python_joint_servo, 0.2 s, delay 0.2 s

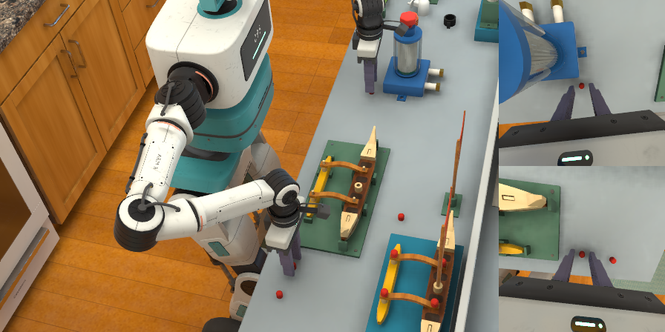R joints 98 87 -120 134 -105 74 -127, 289 -347 19, 0 0 -100, -6 -100 0, 36. L joints 87 66 -102 127 -100 79 -117, 350 267 38, 0 0 -100, 3 -100 0, 36. Torso joints 366. Base. Camera 661 -1246 1368, -30 62 -72, 95 30 -14
right.servo_j([1.713, 1.517, -2.095, 2.333, -1.836, 1.295, -2.225])
right.gripper.move(0.036)
left.servo_j([1.513, 1.152, -1.780, 2.210, -1.748, 1.376, -2.036])
left.gripper.move(0.036)
torso.move(0.366)
base.move(0.000, 0.000, 0.000)

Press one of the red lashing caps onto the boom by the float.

right.servo_j([1.707, 1.514, -2.097, 2.329, -1.843, 1.286, -2.224])
right.gripper.move(0.000)
